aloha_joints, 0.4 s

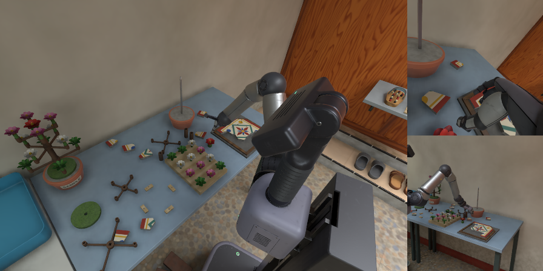R joints 156 30 -26 118 -122 -28 163, 436 -443 101, 34 5 -94, 15 -99 0, 37, tips 12 5 105, 13 72 105, 6 37 62, -8 34 55. Torso joints 725. Base. Camera 105 367 867, 32 -65 -69, -88 -48 5
[2.722, 0.519, -0.454, 2.054, -2.137, -0.488, 2.850, 0.45, 0.012, 0.005, 0.105, 0.013, 0.072, 0.105, 0.006, 0.037, 0.062, -0.008, 0.034, 0.055, 0.725, 0.000, 0.000, 0.000]

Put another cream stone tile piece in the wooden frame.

[2.720, 0.517, -0.453, 2.053, -2.132, -0.486, 2.848, 0.45, 0.012, 0.006, 0.105, 0.013, 0.072, 0.105, 0.006, 0.037, 0.062, -0.008, 0.033, 0.055, 0.725, -0.001, -0.028, 0.166]
